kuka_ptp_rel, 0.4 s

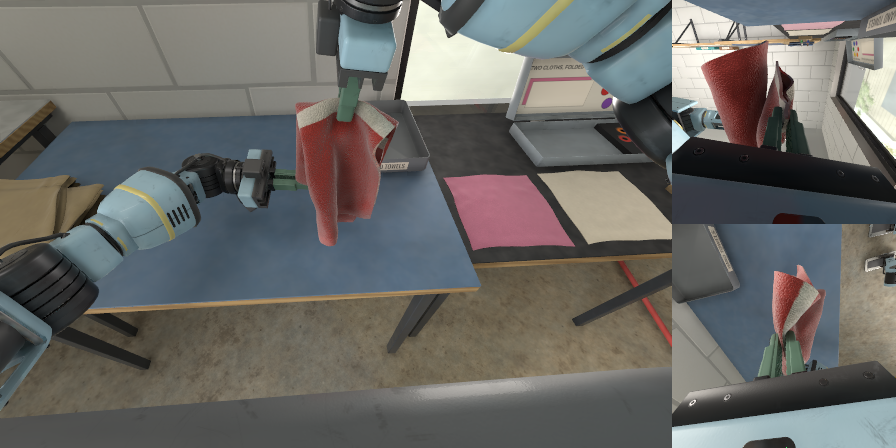R joints 123 19 -70 91 87 -102 -17, 526 -41 1137, 24 12 -96, -97 3 -24, 7. L joints 86 23 -70 54 -22 70 65, 588 29 951, -15 -99 0, 96 -14 25, 7. Torso joints 425. Base. Head -4 52. Camera 179 -5 1326, 62 -4 -79, -7 -100 0

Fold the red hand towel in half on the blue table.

R: PTP_REL {A1 -0.58, A2 0.88, A3 0.20, A4 3.07, A5 -0.31, A6 0.37, A7 2.23}
R: GRIP(4.2)
L: PTP_REL {A1 1.51, A2 -1.54, A3 2.66, A4 -2.91, A5 -1.94, A6 0.72, A7 -9.51}
L: GRIP(5.3)
